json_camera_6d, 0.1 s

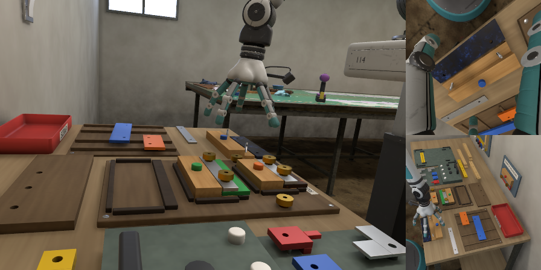R 96 -43 768, -15 97 21, -96 -9 -28, 158, tips 0 -90 147, 113 -37 129, 53 73 147, -53 73 146, -111 -36 131. Base. Camera 195, 8 -97 -23
{"arm": {"position": [0.096, -0.043, 0.768], "rotation": [0.247, 0.244, -0.938, -0.957, -0.093, -0.277], "gripper": 0.158, "thumb": [0.000, -0.090, 0.147], "index": [0.113, -0.037, 0.129], "middle": [0.053, 0.073, 0.147], "ring": [-0.053, 0.073, 0.146], "little": [-0.111, -0.036, 0.131]}, "base": [0.000, 0.000, 0.000]}

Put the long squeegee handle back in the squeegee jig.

{"arm": {"position": [0.095, -0.042, 0.768], "rotation": [0.247, 0.243, -0.938, -0.957, -0.093, -0.277], "gripper": 0.153, "thumb": [0.000, -0.083, 0.147], "index": [0.113, -0.037, 0.129], "middle": [0.049, 0.067, 0.147], "ring": [-0.049, 0.067, 0.146], "little": [-0.113, -0.036, 0.129]}, "base": [0.000, 0.000, 0.000]}
